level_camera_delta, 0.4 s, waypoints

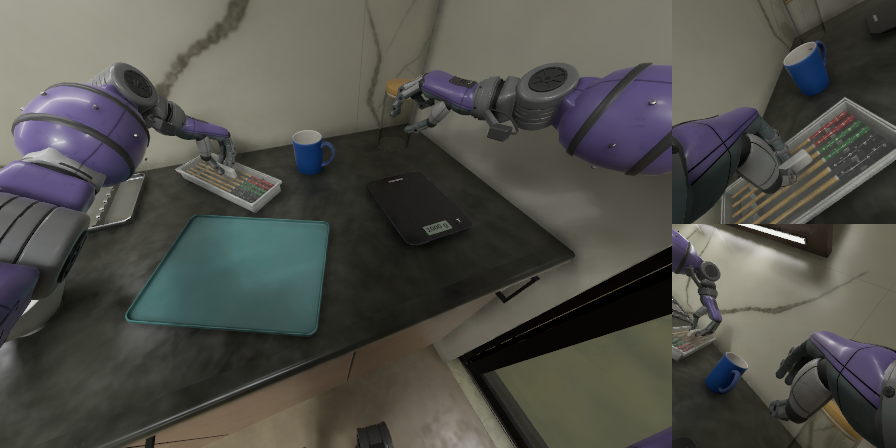R 147 215 489, -48 77 43, -62 -64 45, 30, tips 15 24 124, 24 70 126, 7 69 126, -10 40 66. L -282 332 485, -1 100 -1, -57 -1 -82, 7, tips 16 -33 124, 21 -55 125, 4 -54 124, -13 -53 120. Base. Head -14 49. Camera 556, 0 75 66, 100 0 0

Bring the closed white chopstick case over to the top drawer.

R500501501500500500499t500500500i500499500m500500500r500500500 L499516500499500500493t501483494i499509496m500503499r500501499 B500500500 E500500
